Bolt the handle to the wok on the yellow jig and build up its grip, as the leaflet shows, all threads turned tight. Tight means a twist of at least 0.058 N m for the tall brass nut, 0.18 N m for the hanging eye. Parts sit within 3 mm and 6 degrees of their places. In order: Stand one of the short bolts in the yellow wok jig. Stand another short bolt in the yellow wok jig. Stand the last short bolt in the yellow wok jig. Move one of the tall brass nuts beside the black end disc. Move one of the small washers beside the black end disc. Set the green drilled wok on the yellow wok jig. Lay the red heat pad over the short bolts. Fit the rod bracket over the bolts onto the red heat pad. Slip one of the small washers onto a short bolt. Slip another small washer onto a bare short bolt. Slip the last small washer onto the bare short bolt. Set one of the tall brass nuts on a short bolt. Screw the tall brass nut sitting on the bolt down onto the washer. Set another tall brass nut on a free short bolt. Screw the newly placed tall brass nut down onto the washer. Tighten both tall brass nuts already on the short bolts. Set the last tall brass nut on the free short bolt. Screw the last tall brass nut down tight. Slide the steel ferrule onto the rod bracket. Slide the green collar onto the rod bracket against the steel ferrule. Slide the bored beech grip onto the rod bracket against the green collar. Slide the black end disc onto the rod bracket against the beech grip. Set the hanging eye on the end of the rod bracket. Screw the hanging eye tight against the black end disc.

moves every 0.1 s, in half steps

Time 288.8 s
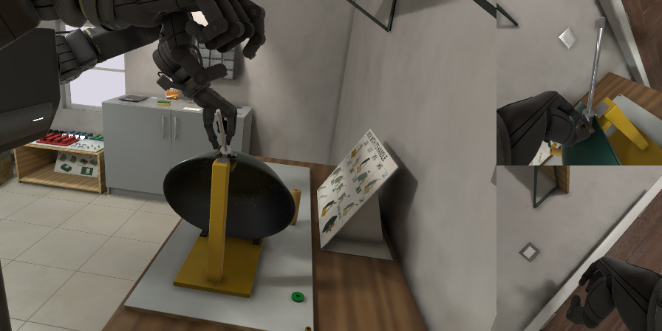C519 R497510343563577491576436489010t514523590i514556592m505536562r491534555l482533550e401533311 L487558440507600497402507520000t513469605i514451606m506463556r492465549l482466545e445495519

hold
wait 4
L500498500503498508500t500497499i500504499
L502496499507498514500t500501500i500501500
L502496499506496513500i500499500
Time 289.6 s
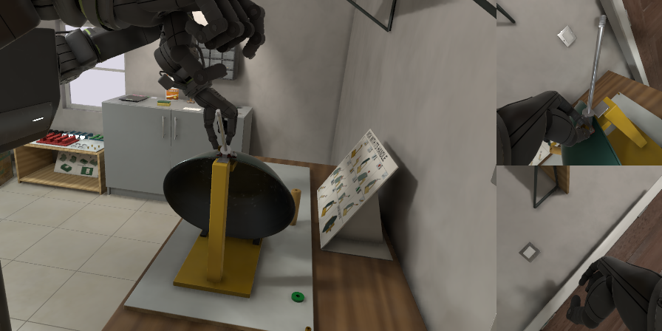C519 R497510343563577491576436489010t514523590i514556592m505536562r491534555l482533550e401533311 L488558440503600499402504519001t512470605i513451606m506463556r492465549l482466545e446495518

L500496500503488508500t500501500i500498500
L498498501499460503500t500502500i500497500e507476460
L497498502498428501500i500497500e503442421
L496498501500404500500i500499500e493414382
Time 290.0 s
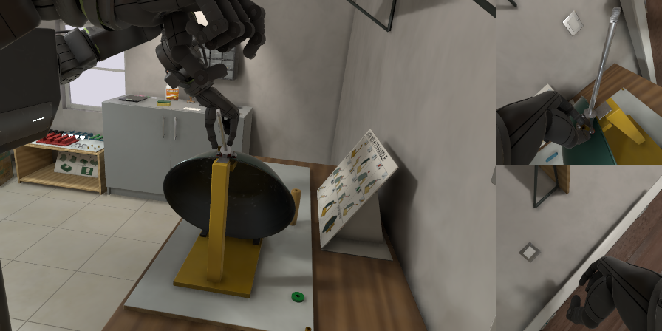C519 R497510343563577491576436489010t514523590i514556592m505536562r491534555l482533550e401533311 L488557440500600500400500507004t512472605i513448606m506463556r492465549l482466545e446491512

L496498501502394499500t501501500m500500502r500500502l500500501e481404359
L498496501502390499500t500501500m500501503r500500503l500501503e476420352
L499496503502396499500m500501503
L498496504502426499500m500501503r499500503l500500503e495482417
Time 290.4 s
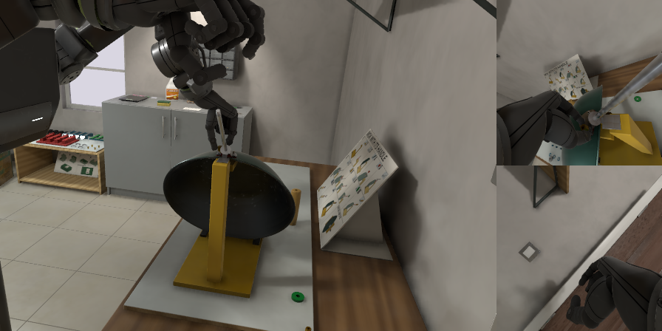C519 R497510342563577491576436488010t514523590i514556592m505536562r491534555l482533550e401533311 L488557440500600500419499442005t513474605i513448606m506464559r492465552l482467547e443477489

L498498504502460499500m500500502l500500501
Ll500500501
Lm500499501r500500501l500500501
Lm500499501
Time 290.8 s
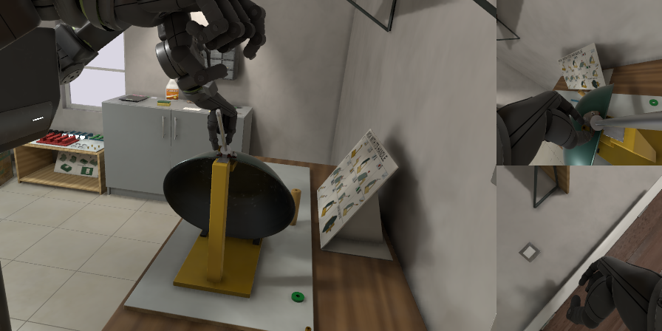C519 R497510343563577491576436489010t514523590i514556592m505536562r491534555l482533550e401533311 L488557440500600500430500429005t512474605i513448606m506464561r491465554l482467549e443477484

hold
Lt500493500i500506500m499500501r500501501l501500501
hold
Lt500493499i500507499
